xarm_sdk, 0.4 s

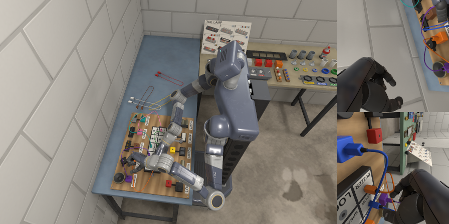R 408 238 101, 73 15 -67, -21 98 0, 13, tips 15 27 125, 15 67 126, 6 44 74, -10 40 66, -21 39 60. L 488 362 255, 63 39 -67, -52 86 1, 13, tips 15 -27 124, 15 -66 125, 6 -44 74, -10 -40 66, -21 -39 59. Base. Camera 244 777 1289, 7 -61 -79, -99 -12 0
right.set_servo_cartesian([407.6, 238.3, 100.6, -179.9, 48.2, -168.1])
right.set_gripper_position(115)
right.move_thumb(15.2, 27.2, 124.5)
right.move_index(15.1, 66.8, 125.8)
right.move_middle(6.2, 43.6, 74.1)
right.move_ring(-10.1, 40.5, 65.9)
right.move_little(-21.2, 38.8, 59.7)
left.set_servo_cartesian([487.9, 362.2, 255.4, 179.2, 48.0, -149.5])
left.set_gripper_position(115)
left.move_thumb(15.2, -27.1, 124.5)
left.move_index(15.2, -66.3, 125.4)
left.move_middle(5.9, -43.8, 74.1)
left.move_ring(-9.8, -39.9, 66.3)
left.move_little(-21.2, -39.3, 59.5)
base.move(0.0, 0.0, 0.0)

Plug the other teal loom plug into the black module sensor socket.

right.set_servo_cartesian([409.5, 238.3, 99.2, -179.8, 48.1, -167.9])
right.set_gripper_position(110)
right.move_thumb(15.2, 28.3, 124.5)
right.move_index(15.1, 65.8, 124.8)
right.move_middle(6.1, 43.9, 73.9)
right.move_ring(-10.2, 40.5, 65.9)
right.move_little(-20.9, 38.7, 59.7)
left.set_servo_cartesian([488.0, 362.5, 255.2, 179.2, 47.9, -149.5])
left.set_gripper_position(112)
left.move_thumb(15.1, -27.3, 124.4)
left.move_index(15.0, -66.7, 125.3)
left.move_middle(6.3, -43.8, 74.2)
left.move_ring(-9.8, -40.0, 65.6)
left.move_little(-21.1, -39.3, 59.6)
base.move(0.0, -0.1, 0.0)
